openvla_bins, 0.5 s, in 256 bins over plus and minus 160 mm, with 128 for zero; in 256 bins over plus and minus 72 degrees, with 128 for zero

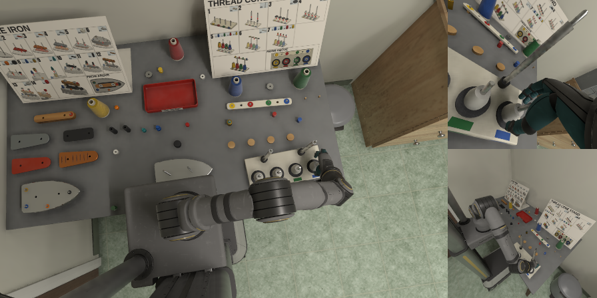R 329 55 1049, 0 20 98, 15 -97 20, 48, tips 13 9 104, 18 69 106, 3 70 106. Base. Camera 1095, 0 -20 -98

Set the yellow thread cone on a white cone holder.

124 102 38 128 128 128 197 128 125 128 128 131 128 128 131 128 128 128 128
